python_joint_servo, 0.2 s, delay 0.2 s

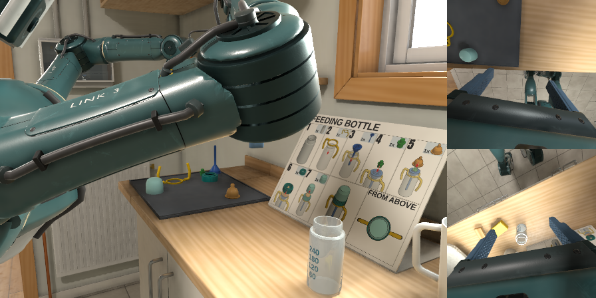R joints 108 19 -72 89 -72 113 -103, 416 -46 1158, 0 0 -100, 0 100 0, 110. L joints -20 123 37 113 123 -89 39, 373 308 1108, 0 0 -100, 0 -100 0, 110. Torso joints 372. Base. Camera 223 -576 1244, 29 94 -19, 96 -29 0
right.servo_j([1.886, 0.326, -1.264, 1.558, -1.253, 1.965, -1.799])
right.gripper.move(0.110)
left.servo_j([-0.352, 2.147, 0.650, 1.965, 2.153, -1.561, 0.678])
left.gripper.move(0.110)
torso.move(0.372)
base.move(0.000, 0.000, 0.000)

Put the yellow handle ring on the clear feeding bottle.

right.servo_j([1.888, 0.328, -1.263, 1.563, -1.251, 1.966, -1.794])
left.servo_j([-0.345, 2.143, 0.649, 1.972, 2.152, -1.563, 0.682])
base.move(0.035, 0.010, -0.072)
